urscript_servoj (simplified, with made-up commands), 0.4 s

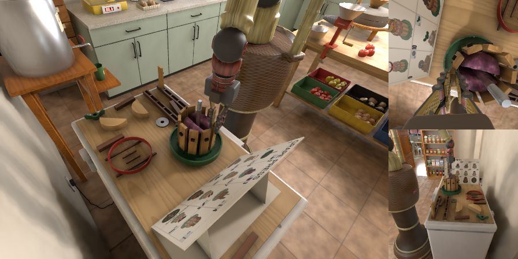R joints -39 14 40 94 1 31 7, 429 324 180, -1 0 -100, 51 -86 -1, 11. Torso joints 402. Base. Camera 746 709 674, -35 -58 -73, -88 46 6
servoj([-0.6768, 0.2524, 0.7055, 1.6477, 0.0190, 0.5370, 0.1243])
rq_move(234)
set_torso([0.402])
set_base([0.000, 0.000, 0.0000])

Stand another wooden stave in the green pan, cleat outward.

servoj([-0.6781, 0.2618, 0.7160, 1.6456, 0.0131, 0.5126, 0.1219])
rq_move(204)
set_base([0.000, 0.000, 0.0002])
